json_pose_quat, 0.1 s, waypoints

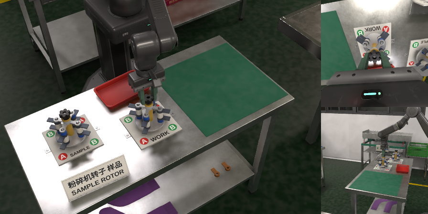R 628 -227 848, 0 0 -100, -6 -100 0, 33. Base. Camera 1450 -664 1802, -59 35 -73, 54 84 -3
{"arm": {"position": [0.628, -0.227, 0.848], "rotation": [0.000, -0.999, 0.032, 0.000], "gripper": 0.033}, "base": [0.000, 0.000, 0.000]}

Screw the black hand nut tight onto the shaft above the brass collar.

{"arm": {"rotation": [0.001, -1.000, 0.030, 0.001], "gripper": 0.051}}
